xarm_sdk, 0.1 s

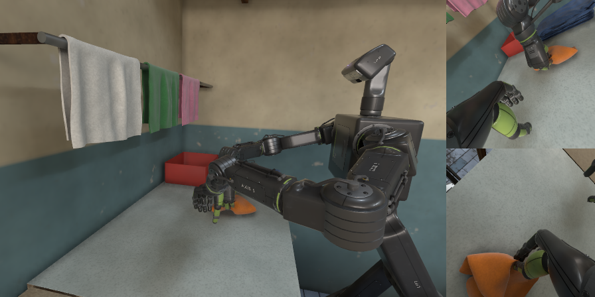R 484 2 61, 0 -57 -82, 0 82 -57, 2, tips 13 34 125, 21 49 125, 6 52 126, -13 47 122, -28 49 109. L 506 227 132, 5 -7 -100, -61 79 -9, 49, tips 14 -15 125, 21 -79 125, 4 -79 125, -13 -80 121, -28 -82 109. Base. Camera 324 858 487, 23 -95 -21, -97 -24 4
right.set_servo_cartesian([483.7, 2.4, 60.5, -145.1, 0.0, -179.9])
right.set_gripper_position(18)
right.move_thumb(13.1, 33.6, 125.1)
right.move_index(20.7, 49.4, 125.3)
right.move_middle(6.2, 52.0, 126.1)
right.move_ring(-12.6, 47.3, 121.9)
right.move_little(-27.9, 48.7, 108.8)
left.set_servo_cartesian([506.3, 227.2, 131.7, -175.1, -0.4, -142.6])
left.set_gripper_position(438)
left.move_thumb(14.5, -14.7, 124.7)
left.move_index(21.2, -79.4, 125.5)
left.move_middle(4.2, -78.9, 125.2)
left.move_ring(-12.6, -80.1, 121.4)
left.move_little(-27.6, -81.5, 109.0)
base.move(0.0, 0.0, 0.0)

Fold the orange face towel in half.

right.set_servo_cartesian([483.9, 3.3, 60.2, -144.8, 0.0, -179.8])
right.set_gripper_position(0)
right.move_thumb(19.8, 73.2, 105.3)
right.move_index(18.7, 29.1, 115.2)
right.move_middle(5.1, 39.6, 119.5)
right.move_ring(-12.5, 47.2, 121.8)
right.move_little(-27.8, 48.6, 108.7)
left.set_servo_cartesian([506.4, 227.6, 131.6, -175.1, -0.4, -142.6])
left.set_gripper_position(437)
left.move_index(21.1, -79.3, 125.5)
left.move_middle(4.2, -79.6, 125.2)
left.move_ring(-12.5, -80.3, 121.3)
left.move_little(-27.5, -81.0, 108.9)
base.move(0.1, 0.0, 0.0)
